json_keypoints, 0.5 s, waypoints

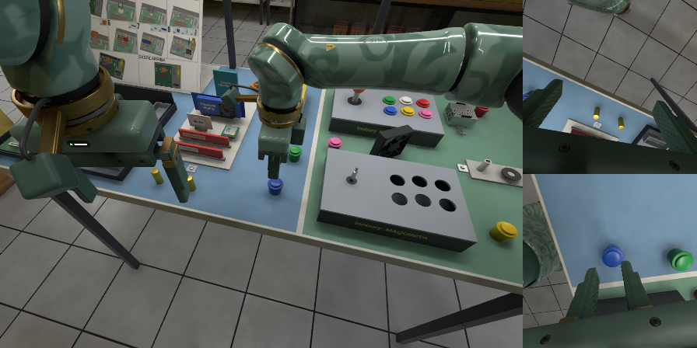R 492 -26 89, 0 1 -100, 98 -17 0, 28. L 350 160 202, 0 0 -100, 0 100 0, 110. Base. Camera 165 0 463, 63 0 -77, 0 -100 0
{"right": {"points": [491.4, -26.7, 208.6, 468.0, -21.7, 88.5, 515.6, -30.2, 88.6]}, "left": {"points": [349.6, 160.3, 321.6, 349.7, 225.0, 201.4, 350.1, 95.0, 201.8]}, "base": [0.0, 0.0, 0.000]}

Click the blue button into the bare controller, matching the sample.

{"right": {"points": [495.9, -31.4, 160.6, 472.5, -26.4, 40.5, 520.0, -34.9, 40.6]}, "left": {"points": [349.6, 160.1, 321.5, 349.7, 224.9, 201.4, 350.1, 94.9, 201.6]}, "base": [0.0, -0.1, 0.000]}
